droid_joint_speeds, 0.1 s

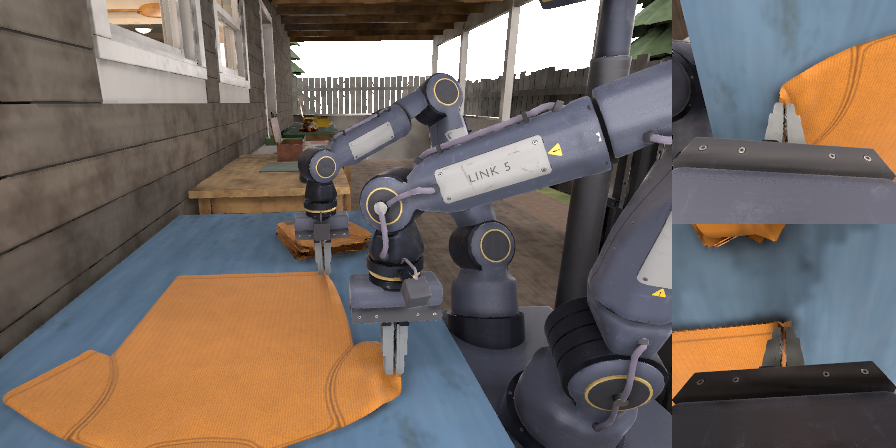R joints -8 15 5 104 -22 68 -67, 408 -186 20, -3 0 -100, -100 0 3, 4. L joints -11 2 9 119 -20 68 -61, 319 173 30, -1 0 -100, 100 -1 -1, 3. Torso joints 283. Base. Camera 409 644 363, -3 -96 -28, -100 4 -2

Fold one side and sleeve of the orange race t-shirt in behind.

[0.01, 0.08, 0.01, -0.24, 0.08, 0.28, -0.08, 0.95, -0.03, 0.06, 0.03, -0.42, 0.08, 0.44, -0.08, 1.00, 0.001, 0.000, 0.000, 0.00]
